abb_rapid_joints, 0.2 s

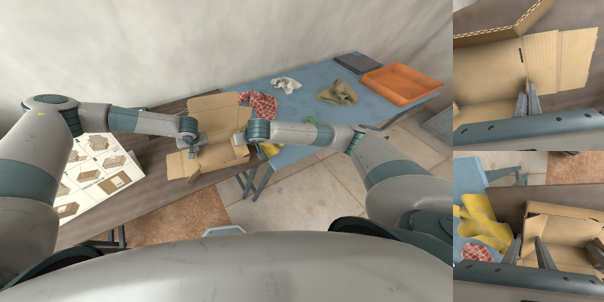R joints 56 37 -80 125 34 -88 73, 558 -125 71, 46 7 -88, -16 99 0, 35. L joints 79 27 -110 110 -124 73 -78, 564 106 18, 25 4 -97, -16 99 0, 2. Torso joints 766. Base. Head -6 57. Camera 123 -7 678, 54 -5 -84, -10 -100 0
T_ROB_R: MoveAbsJ [55.5,37.5,-79.8,124.9,34.2,-88.0,73.3], vmax, fine, tool0;
T_ROB_R: g_MoveTo 35.4;
T_ROB_L: MoveAbsJ [78.8,27.1,-110.3,109.9,-124.3,72.7,-77.8], vmax, fine, tool0;
T_ROB_L: g_MoveTo 2.1;
Set_torso [766.0];
Set_base [0.0,0.0,0.0];
Set_head [-5.6,56.8];

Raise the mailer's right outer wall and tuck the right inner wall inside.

T_ROB_R: MoveAbsJ [52.5,38.5,-81.2,123.7,28.7,-84.0,73.1], vmax, fine, tool0;
T_ROB_R: g_MoveTo 18.1;
T_ROB_L: MoveAbsJ [78.3,27.1,-110.4,108.7,-123.5,71.7,-78.9], vmax, fine, tool0;
T_ROB_L: g_MoveTo 0.0;
Set_torso [765.1];
